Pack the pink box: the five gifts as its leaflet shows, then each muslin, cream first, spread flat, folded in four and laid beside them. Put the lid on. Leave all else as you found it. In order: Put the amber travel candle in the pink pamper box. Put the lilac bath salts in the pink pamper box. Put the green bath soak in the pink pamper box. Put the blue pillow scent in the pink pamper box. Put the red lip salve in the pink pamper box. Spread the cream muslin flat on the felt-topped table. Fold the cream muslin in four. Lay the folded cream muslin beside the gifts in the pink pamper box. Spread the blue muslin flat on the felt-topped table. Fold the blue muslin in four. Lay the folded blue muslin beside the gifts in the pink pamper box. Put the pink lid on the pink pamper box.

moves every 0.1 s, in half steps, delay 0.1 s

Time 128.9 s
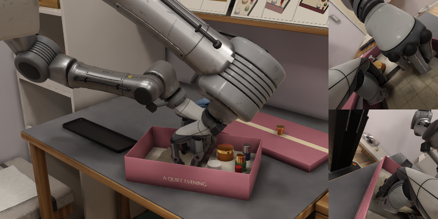C521 R511636496499600500411499546000t517543633i526556635m506556634r489547560e526548410 L520636524504599511405500532000t517458633i525442635m507443634r489453560e410573544

R498500499t500508497 Lt500494498
Rt500508497 Lt500494498
Rt500508498 L497498503t500494498
Rt500505499i499498499m500499499r500499502 Lt500496499i500502499m499501499r500501502
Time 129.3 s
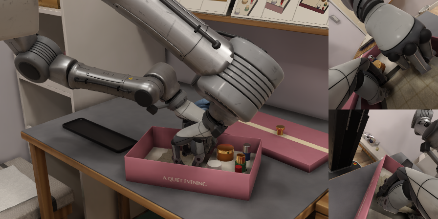C521 R511637496499600500411499546000t517543633i526556635m506555634r489547560e526548410 L520637524504599511405500532000t517458633i525442635m507443634r489453560e410573544

Rt499498500i499505500m500506500r500498506 Lt499502501i500496500m500495500r500501505
Rt499492501i500510501m500510501r500499508 Lt499507502i500492501m500491501r500504508
Rt498491501i500510500m500510501r500499506 Lt499508502i500492501m500491501r500501507
Rr500499505 Lr500501506
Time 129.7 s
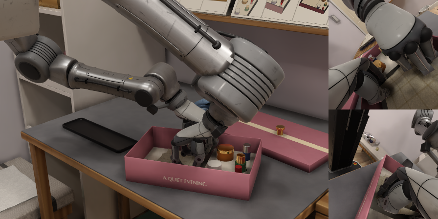C521 R511637496499600500411499546007t517539634i526562635m506563635r489545567e526548410 L521637524504599511405500532009t517462634i525437635m507437635r489456567e410573544

Rr500499504 Lm500498500r500500504
hold
R496494501 L498496499
R495476505 L491476498
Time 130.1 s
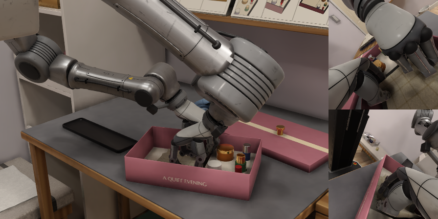C521 R511637496499600500411499546016t516534634i526567635m507567635r489544572e526548410 L521637524504599511405500532017t516466635i525433636m507433635r489456571e410573544

R493460512 L484460500
R491488513 L484488500
R494530510 L489530497
R497542505 L495542497
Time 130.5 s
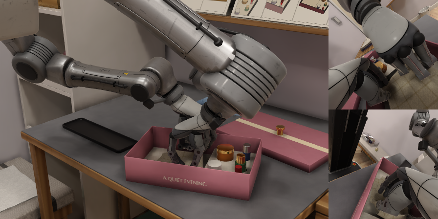C521 R510634498499600500411499546016t516534634i526567635m507567635r489544572e527547411 L518634524504599511405500532017t516466635i525433636m507433635r489456572e408573545

R499522502502500499500
R495472497 L498472501
R492424494t500501500 L497426505
R494398491 L498398509498500499500
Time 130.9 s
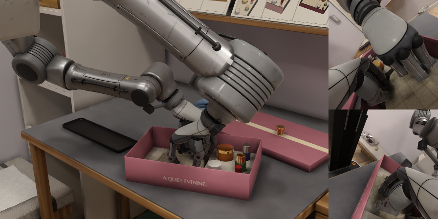C521 R510634498499600501411499546017t516534634i526567635m507567635r489544572e526549412 L518634524504599511405500532017t516466635i525433636m507433635r489456572e408574544

R492398494t500499500i500502500m500502500 L497396513m500499500
R486430508501512502500t499495500i500505500m500505500 L484428533498488499500t499504500i500496500m500496500
R475466523502528501500t499491500i500508501m500508500 L464466561497474497500t499507500i500492500m500492500
R467488531505536503500t498489500i500510501m500510500 L452488577496466493500t498510500i500490500m500490500
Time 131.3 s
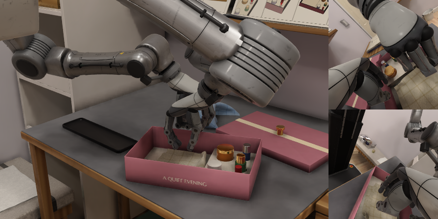C521 R508618498499600501414499551022t515532634i526570635m507570635r489544572e530540406 L516617529505599510404502527020t515468635i525431636m507431635r489456572e406572550

R463492533507536502500t498489500i500511500m500511500 L449490582498464492500t498511499i500489500m500489500e439516518
R463494533507536502500t498489500i500511500m500511500 L451492579498462492500t498511499i500489500m500489500e444508529
R467494531506538500500t498490500i500510500m500510500 L453492579498464492500t498511499i500489500m500489500e445508521
R465494532506538500500i500507500 L453494579498464492500i500492500e447514502
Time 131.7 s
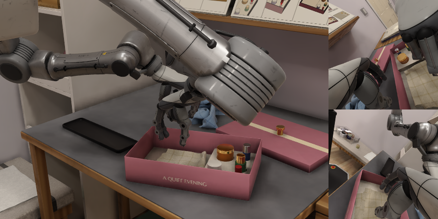C521 R501616505498600505430495571049t513518634i526584636m507584635r489544572e525546403 L507615545509599509400509501047t513481634i525418636m507417635r489456572e393576554

R465492532507538502500 L452492577498464492500t499505500e449516487
R465492532507538502500 L450492577500464492500e454520473
R465494532506536500500 L450492577500464494500
R465494532506536500500 L451494579498464494500
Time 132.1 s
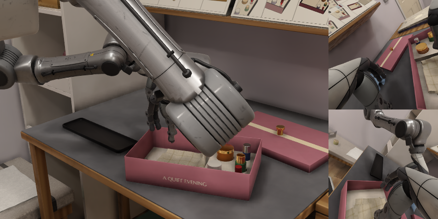C521 R494615512498600509452491587059t512513634i526589636m507588635r489544572e514557400 L497614561512599510404514476059t512487634i525412636m507412635r489456572e381579552

R465494532506538500500 L453492579498464492500
R465494532506538500500 L453492579500464492500
R465494532506538500500 L452492577500464492500
R465494532506538498500 L452492577498464492500
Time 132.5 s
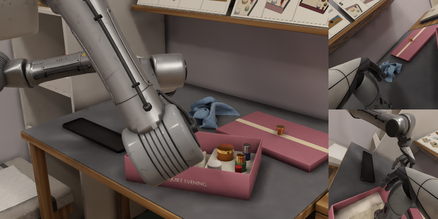C521 R488614519500599513477487596059t512513634i526589636m507588635r489544572e496570401 L488612578514598512414518452060t512487634i525412636m507412635r489456572e373582548

R465494532506538498500 L453494574498464492500
R466492534506538500500 L470496549501476496500
R465494532504538501500 L487498520502490499500
R465494532504536501500
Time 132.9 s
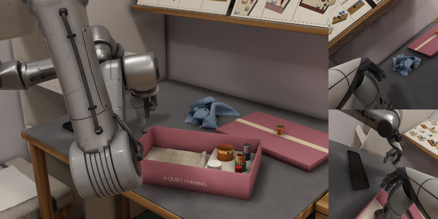C521 R481613526503599517504483598059t512513634i526589636m507588635r489544572e473581407 L480611590516598513426521436060t512487634i525412636m507412635r489456572e370583545

R465494532504536499500e395520542
R465494532506538498500e412512542
R466494530506536500500e427508538
R477496521504524499500e455504526
